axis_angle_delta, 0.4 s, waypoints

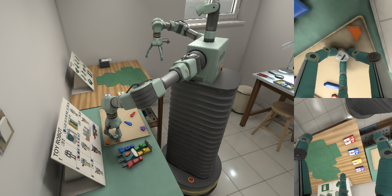R 441 -101 310, 0 0 -100, 0 100 0, 142, tips 0 -82 147, 71 41 147, -71 41 147. L 340 551 19, 0 0 -100, 63 77 0, 28, tips 0 21 146, 20 -12 146, -19 -11 146. Base. Camera -230 1049 748, 47 -70 -54, -83 -55 -1

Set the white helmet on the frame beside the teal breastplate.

right rotation: -0.87 0.48 0.10 0.1
left position: 0.0 0.0 1.5; gripper: 1.3; thumb: 0.0 -0.4 -0.2; index: -0.5 0.3 -0.2; middle: 0.5 0.3 -0.2
base: 0.0 0.0 0.0
